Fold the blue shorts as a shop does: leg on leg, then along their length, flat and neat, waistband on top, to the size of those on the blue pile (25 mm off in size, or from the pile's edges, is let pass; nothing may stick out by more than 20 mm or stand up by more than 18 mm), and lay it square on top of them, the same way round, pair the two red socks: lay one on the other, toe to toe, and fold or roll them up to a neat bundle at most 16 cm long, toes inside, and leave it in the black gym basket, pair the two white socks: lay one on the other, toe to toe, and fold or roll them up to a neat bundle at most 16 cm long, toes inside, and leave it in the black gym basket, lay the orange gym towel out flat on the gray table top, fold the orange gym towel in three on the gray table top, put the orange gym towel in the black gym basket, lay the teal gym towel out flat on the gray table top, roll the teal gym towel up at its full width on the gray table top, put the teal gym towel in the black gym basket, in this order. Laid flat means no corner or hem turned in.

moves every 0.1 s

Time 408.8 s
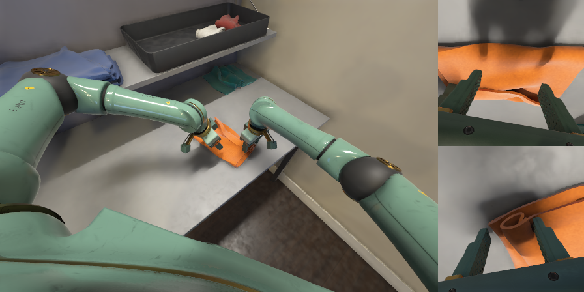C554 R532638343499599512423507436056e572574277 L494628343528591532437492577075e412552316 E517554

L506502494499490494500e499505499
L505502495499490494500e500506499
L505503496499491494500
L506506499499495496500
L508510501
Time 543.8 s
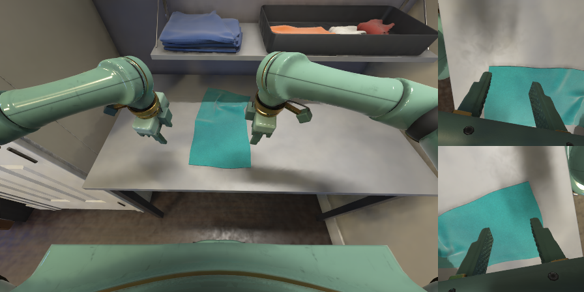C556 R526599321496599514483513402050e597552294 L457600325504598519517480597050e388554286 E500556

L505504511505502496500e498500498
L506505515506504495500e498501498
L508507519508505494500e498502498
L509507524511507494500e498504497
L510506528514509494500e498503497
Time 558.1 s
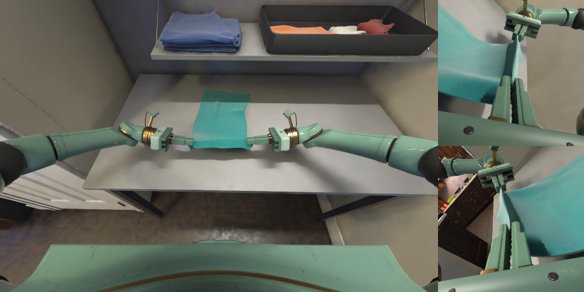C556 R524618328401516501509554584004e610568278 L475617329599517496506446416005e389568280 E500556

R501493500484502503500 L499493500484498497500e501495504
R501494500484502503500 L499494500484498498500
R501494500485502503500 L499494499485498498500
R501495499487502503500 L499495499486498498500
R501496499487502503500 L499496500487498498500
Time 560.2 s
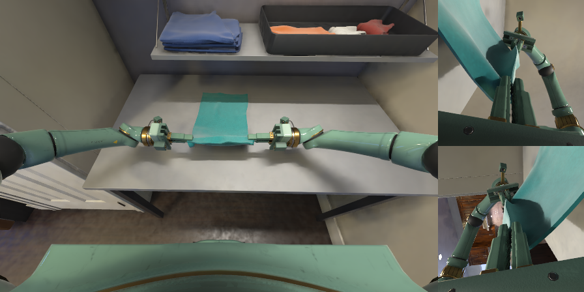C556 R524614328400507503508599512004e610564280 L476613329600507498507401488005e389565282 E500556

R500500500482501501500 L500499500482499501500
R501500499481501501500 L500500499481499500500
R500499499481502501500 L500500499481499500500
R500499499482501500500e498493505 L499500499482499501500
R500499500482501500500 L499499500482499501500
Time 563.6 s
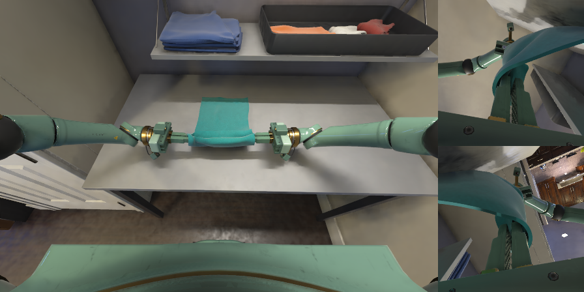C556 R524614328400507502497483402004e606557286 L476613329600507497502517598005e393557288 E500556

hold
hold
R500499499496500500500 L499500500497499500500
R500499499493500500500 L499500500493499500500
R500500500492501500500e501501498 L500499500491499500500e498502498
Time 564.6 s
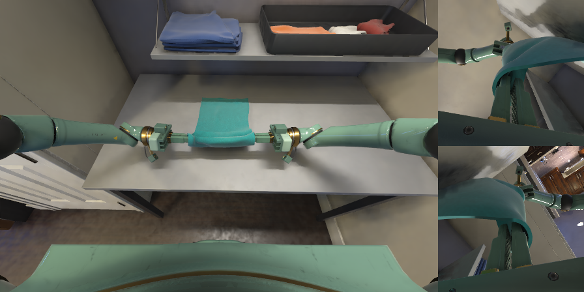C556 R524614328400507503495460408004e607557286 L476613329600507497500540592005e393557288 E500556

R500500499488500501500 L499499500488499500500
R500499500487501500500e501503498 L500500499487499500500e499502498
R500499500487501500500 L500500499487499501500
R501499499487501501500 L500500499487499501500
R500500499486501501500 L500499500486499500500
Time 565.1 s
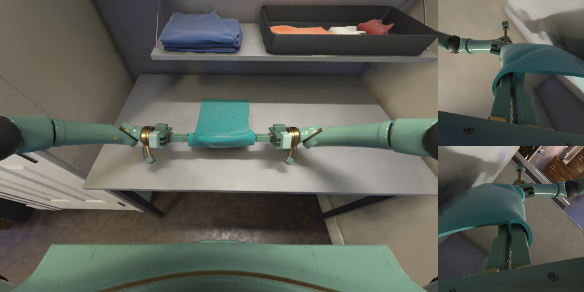C556 R524614328400507502494439421004e606557286 L475613329600508498497561580004e392557288 E500556

R500500500485501500500 L500499500485499500500e499503499
R500499500485501500500e502501499 L499499500485499500500
R500499499485501500500 L499500499485499500500
R500499499484501501500 L500500499484499501500e500500500
R500499500484501501500e499500500 L500499500484499501500
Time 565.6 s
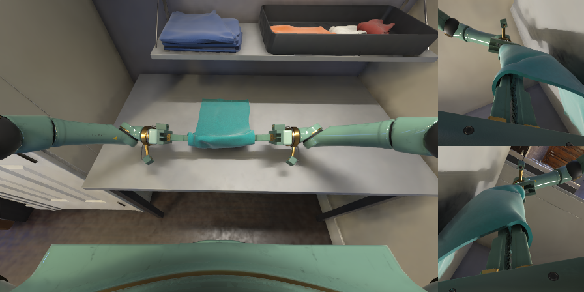C556 R524614328400507502493419442004e606557286 L476613329600507498495581559004e392557288 E500556

R500500499484501501500 L499499500484499500500
R500500499484501500500 L500500499484499500500
R500499500483501500500 L500500500483499500500e499502498
R500499499483501500500e502501498 L500500500483499501500
R500500499483502501500 L499500499483499501500
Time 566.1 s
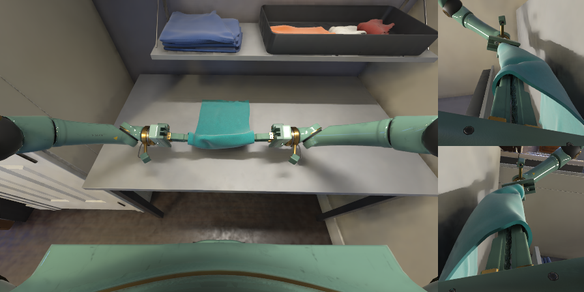C556 R524614328400507502492405471004e606557286 L475613329600508498493595530004e393557288 E500556

R501501498483502501500 L500500498482499501500e499499500
R500501498482501500500e501501498 L500501498482498501500
R499501498482501500500 L500501498482498501500e498502497
R500501498482502500500 L500501497482499500500
R501502497482502500500e501500500 L499502497483499500500e499502499
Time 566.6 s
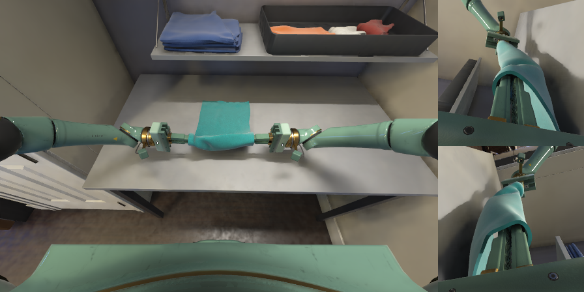C556 R524615327400508503493400505004e606557286 L475614329600508498492600496004e392558288 E500556

R500502497483501500500 L500502498483499501500e498502498
R500502497483501500500e502503498 L500502497483499501500
R500501497483501500500 L499502496482498501500
R501502497483501500500 L500502496482498501500e499500500
R501503497483502500500e501500499 L500503497483499502500e498501498
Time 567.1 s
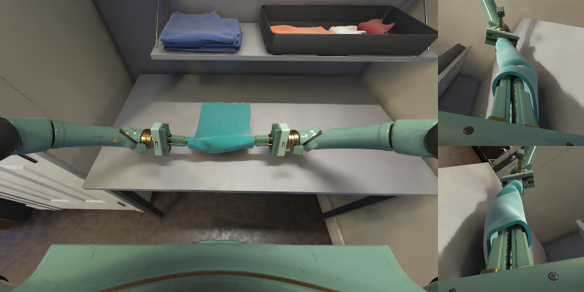C556 R524616326400509502493407537004e607557286 L475615327600509498491592463004e392558287 E500556

R500504497483503499500e503502496 L499503497484498503500
R500504496484503498500e503499498 L500503496485498503500
R500504495485502497500e502495500 L500504495485498503500
R500505495485502497500 L500505495484498504500
R500505495485502497500 L499506495485498504500
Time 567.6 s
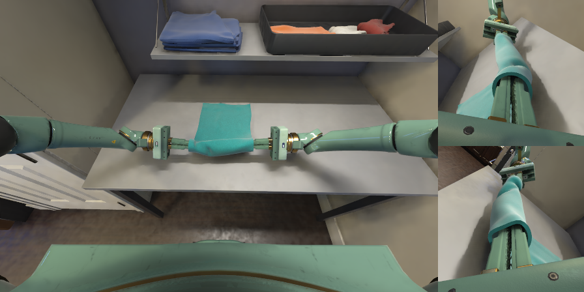C556 R524618324401513504492423564004e608556285 L475618325599515498488576437004e391556288 E500556

R500506494485502497500 L500506494486498504500
R500506494485502497500 L500506494486497504500
R500507494486502497500 L499506494486497503500
R500507493487502498500 L499507493486498503500
R500507493487502498500 L500507493487499503500
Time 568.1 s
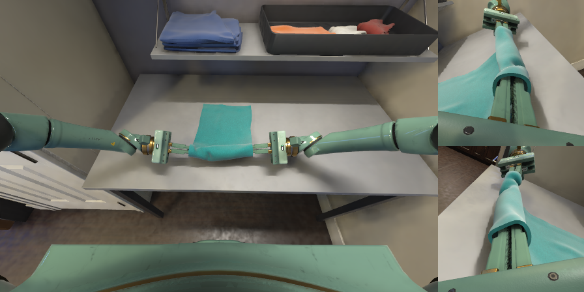C556 R524622320402519503491444582004e607554286 L475621322598520498487556418004e392554289 E500556

R500508493488502497500 L500507493488498503500
R500509492490502495500 L500509492490498505500
R500510491491503494500 L500510491492498507500
R500511491492503494500 L499511490492498508500
R501512490492502493500 L499512490493498507500
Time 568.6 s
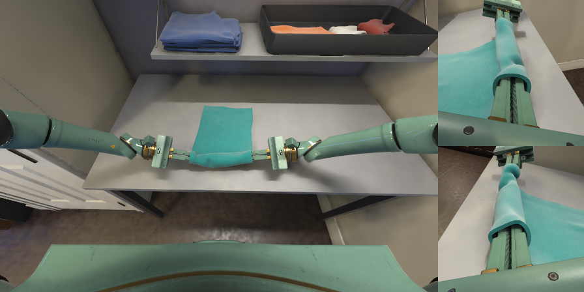C556 R523628316404528503492462592004e607553287 L475627317595530497486538409004e392552290 E500556

R500512490493502493500 L499513490493498507500
R500512489494502494500 L499512489494498507500
R500512489494502494500 L500511490495498506500
R501511491494502495500 L500511490495498505500
R501506495497501497500 L500507494
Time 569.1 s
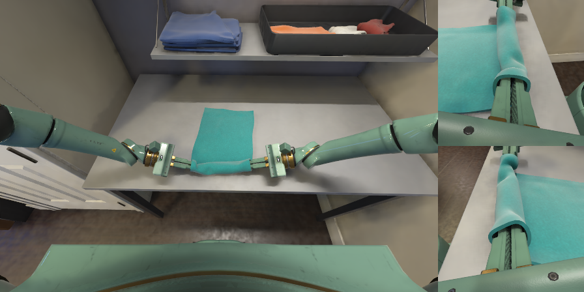C556 R523634311408539503492474596004e606552288 L475634312592540497486526404004e394550291 E500556

R500502498
hold
hold
hold
L499499499499499500510
L499500499499499500506
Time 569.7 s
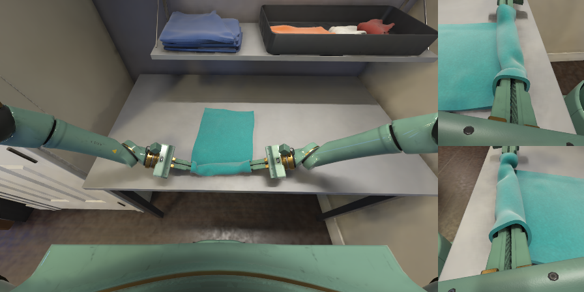C556 R523635310408540503492475596004e606551288 L475634312591540498487525404010e394550291 E500556

hold
L499500500500500501497
L496500500501501501500
L493500500502501500503
L490499501502501500500
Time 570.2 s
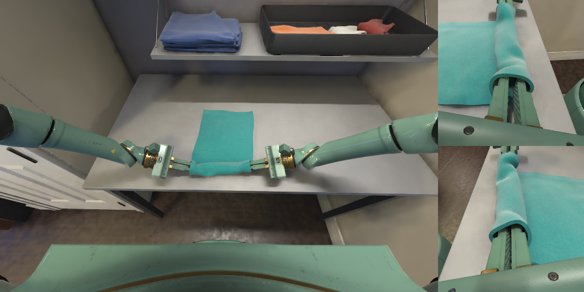C556 R523635310408540503492475596004e606551288 L473634312591541498486526405010e394550291 E500556

L488498500502501500500
L487497500503501500500
L487497500504502500500
L486495500505503500500
L486492500506503500505
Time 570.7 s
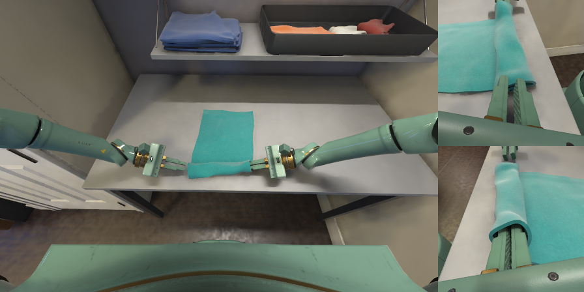C556 R523635310408540503492475596004e606551288 L466633312591541497483532407010e390548288 E500556

L486489500508503499500
L487487500509504499505
L490487500511506500500
L493487500513506500500
L497492499508504500500
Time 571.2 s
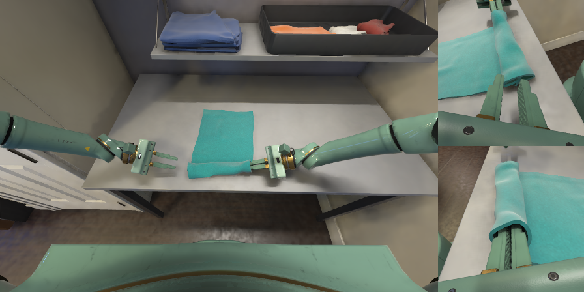C556 R523635310408540503492475596004e606551288 L460626312591541498475550417020e384543284 E500556

L499497500
hold
hold
R500500499499500500510
R500500499499500499506 L500500499
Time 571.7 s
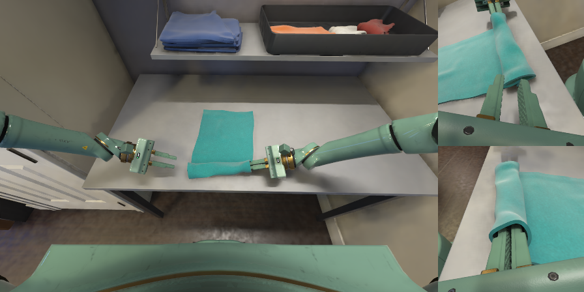C556 R523635310408540502492475596011e606551288 L460626312591541497474551418020e384542284 E500556

R500500500500500499500
R501500500500500500497
R504500500501500500500
R507500499502499500503
R510499499502499500500
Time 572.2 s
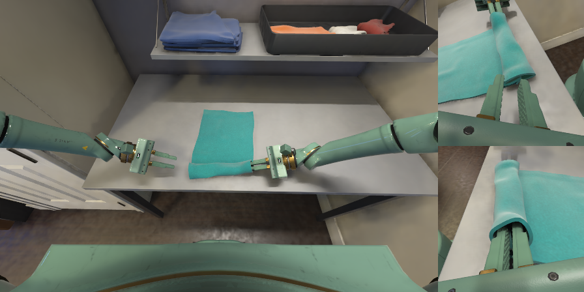C556 R525635310409541502491474596009e606551288 L460626312591541497474551418020e384543284 E500556

R512499499502499500500
R513498499503499500500
R514497499504498500500
R514495499505497500500
R514492500506497500505
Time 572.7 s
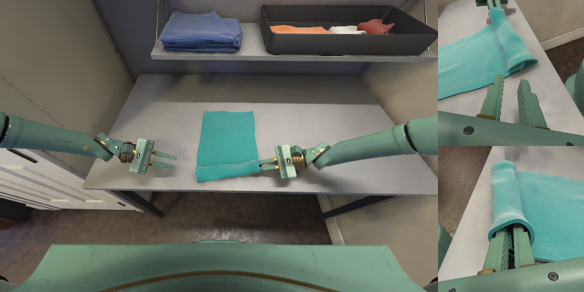C556 R532634310409541502488468594009e610549285 L460626312591541497474551418020e384543284 E500556

R514489500508497499500
R514486499510496499507
R511485499512494500500
R507487499512494500500
R504492500508496500500
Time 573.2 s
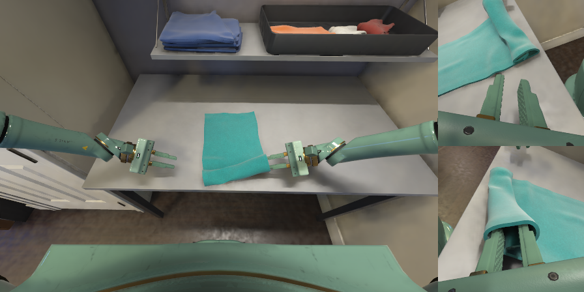C556 R539627310409541503480450584020e616543280 L460626312591541497474551418020e384543284 E500556

R501497500
hold
hold
hold
R500499499519492499503 L500499500520508499503
R500499499538483499505e512514484 L500499499539517498505e486516483
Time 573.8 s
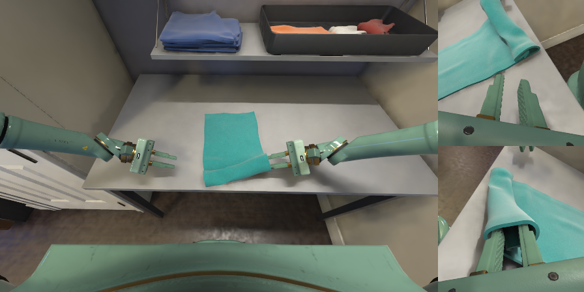C556 R539626310409541503474439575020e617544279 L460626312591541498470561427021e383544282 E500556

R500499499544480499500e514520480 L500499499544520498500e484521479
R501500500545480498503 L499500500545520499503
R501500501544480498500 L499500500544520499500
R500499500544480499503 L500500500544520499503
R500499499545480499500 L500500500545520498500
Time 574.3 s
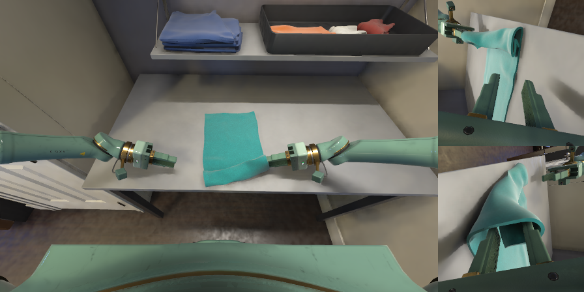C556 R539626310409541502459409490031e622552271 L460626312591541497459591512031e377552274 E500556

R500499499544481499500 L500499499544520498500
R500500500544481499500 L500499499544520498500
R500500500545480498505 L500500500544520498505
R500500500545480498500 L499500500545520499500
R500499500544480499503 L500500499545519499503
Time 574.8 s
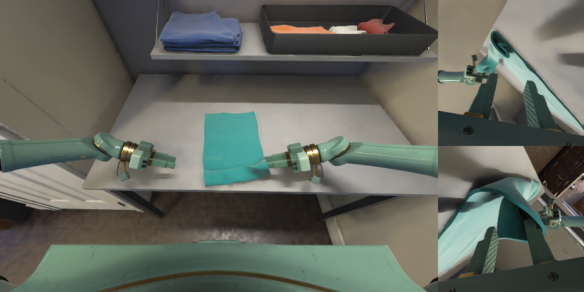C556 R539626310409541502478455414036e624557266 L459626312591541496483546587036e375557270 E500556

R500499499545480498500 L500500499545520498500
R500499499545481498500 L500500500544520498503
R500500500545480499500 L500500500545520499500
R500500500545480499505 L500499499545520499500
R500500499545480498500 L500499499545520498500
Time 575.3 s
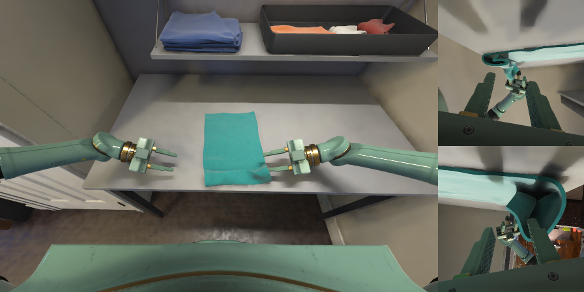C556 R539626310409541502515538409044e624561262 L460626312591542497520463591042e374561266 E500556

R500499499545480498503 L500500499545520498505
R500499500544481499500e500504496 L500500500544520499500
R500500500544481499500 L500500500544520499503
R500500500544480498500 L500500500544520498500
R500500499545480498505 L500499500545520498500
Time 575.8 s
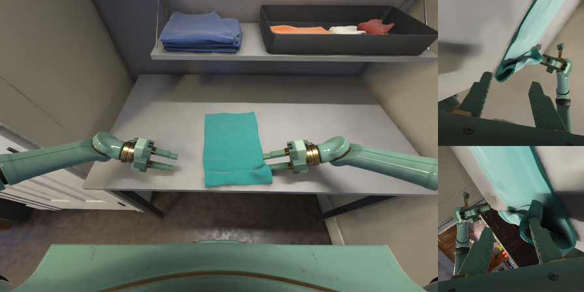C556 R539626310409541502540589479047e624565260 L459626312591542497542411519050e374565263 E500556

R500499499545480499500 L500499500545520498500e500504496
R500499499545480499503 L500500499544520498505
R500500500545481498500 L500500500545520498500
R500500500545481498500 L500500500545520499503
R500499500544480498500 L500499500544520499500
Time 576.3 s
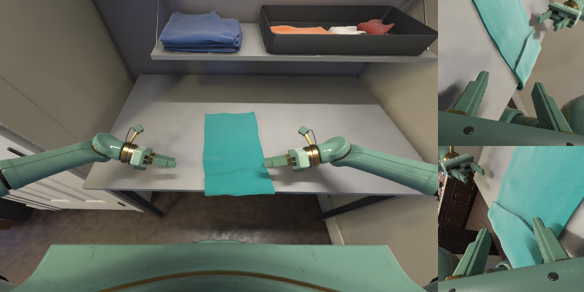C556 R539627310409541503532566568055e624568257 L459626312591542498529434431058e374568260 E500556

R500500499544480499505 L500499499544520498500
R500500499545480499500e500504497 L500500499545520498500
R500499500542482498500 L500500500542519498500
R500499500525489499500 L500499500525512499500
R500500499508496500500 L501499500508504500503
